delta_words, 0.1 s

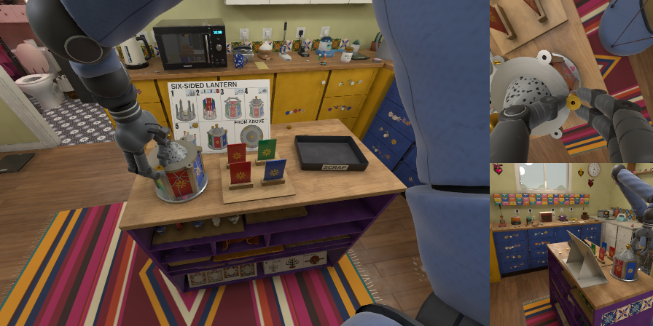R -251 386 399, 3 99 11, -31 12 -94, 13, tips 0 -19 176, 15 17 178, -15 17 177. Camera 554, 0 68 73, 100 0 0

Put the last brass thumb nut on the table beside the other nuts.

R left 1 ccw 24 tipright 2 close 13t500508497i500495498m500498499
